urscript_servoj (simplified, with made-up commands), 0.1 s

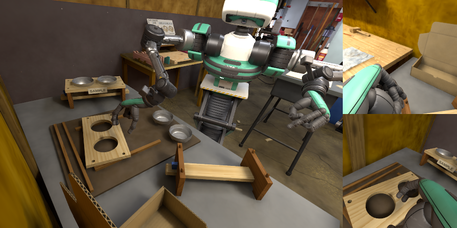R joints 105 36 -115 81 57 -93 154, 626 -319 106, 40 -13 -91, -15 -99 8, 55, tips 15 12 125, 24 82 125, 6 82 125, -10 40 66, -21 39 60. L joints 103 82 -94 131 43 -49 111, 529 216 244, 43 -54 -72, -85 -51 -12, 0, tips 21 -44 80, 18 -48 124, 6 -43 74, -10 -40 66, -22 -39 60. Torso joints 238. Base. Camera 1049 -9 502, -81 -24 -53, -35 93 11
right: servoj([1.8272, 0.6313, -2.0140, 1.4070, 0.9980, -1.6199, 2.6923])
right: rq_move(108)
right: set_thumb([0.015, 0.012, 0.125])
right: set_index([0.024, 0.082, 0.125])
right: set_middle([0.006, 0.082, 0.125])
right: set_ring([-0.010, 0.040, 0.066])
right: set_little([-0.021, 0.039, 0.060])
left: servoj([1.7975, 1.4398, -1.6490, 2.2944, 0.7572, -0.8543, 1.9370])
left: rq_move(255)
left: set_thumb([0.021, -0.044, 0.080])
left: set_index([0.018, -0.048, 0.124])
left: set_middle([0.006, -0.043, 0.074])
left: set_ring([-0.010, -0.040, 0.066])
left: set_little([-0.022, -0.039, 0.060])
set_torso([0.238])
set_base([0.000, 0.000, 0.0000])

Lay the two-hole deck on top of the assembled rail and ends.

right: servoj([1.7885, 0.6099, -1.9883, 1.2825, 1.0407, -1.6662, 2.7511])
right: rq_move(109)
left: servoj([1.7992, 1.4405, -1.6476, 2.2954, 0.7595, -0.8557, 1.9357])
left: set_thumb([0.021, -0.044, 0.081])
left: set_index([0.017, -0.048, 0.124])
left: set_ring([-0.010, -0.040, 0.067])
set_base([0.000, 0.000, 0.0004])
